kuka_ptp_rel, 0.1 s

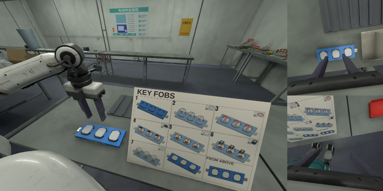R joints 130 51 -87 119 -50 106 -106, 300 -200 1072, 0 0 -100, 0 -100 0, 128. L joints 92 93 -70 130 -75 107 58, 288 387 941, 0 0 -100, 32 -95 0, 60. Torso joints 275. Base. Camera 145 47 1262, 70 44 -57, 53 -85 0

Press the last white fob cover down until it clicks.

L: PTP_REL {A1 0.62, A2 -0.82, A3 0.92, A4 -1.15, A5 0.66, A6 1.38, A7 0.01}
L: GRIP(92.0)
